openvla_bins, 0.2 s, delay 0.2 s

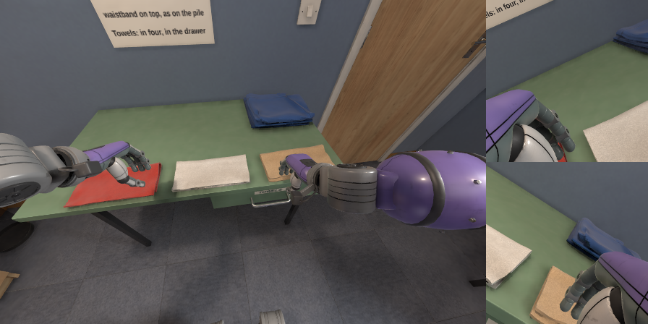R 130 54 485, -10 52 85, -14 -85 50, 40, tips 15 19 124, 21 74 125, 4 74 125, -12 75 122. L -254 31 408, 20 55 81, 15 80 -58, 33, tips 15 -23 124, 21 -70 125, 4 -71 125, -13 -71 122. Base. Head -9 49. Camera 1245, 0 -66 -75

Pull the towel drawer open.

122 144 135 150 129 129 105 128 128 128 128 128 128 128 128 128 128 128 128 128 128 128 128 128 128 88 128 128 128 128 128 128 128 128 128 128 128 128 128 128 128 128 128
